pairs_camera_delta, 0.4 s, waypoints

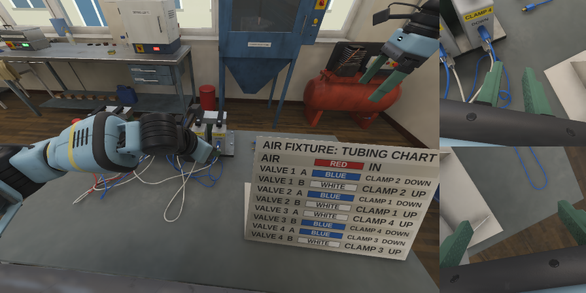R 408 -161 426, -16 66 73, 39 -64 66, 110. L -22 12 497, 48 17 86, 73 48 -50, 27. Base. Head 5 44. Camera 1369, 0 -72 -69

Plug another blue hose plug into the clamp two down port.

R: position x=+0 y=+0 z=+0 | L: position x=+117 y=-10 z=+64 rotation rx=+0.7 ry=+3.9 rz=+2.8 | base forward=+0 left=+0 turn_left=+0.0 | head pan=+0.1 tilt=-0.1
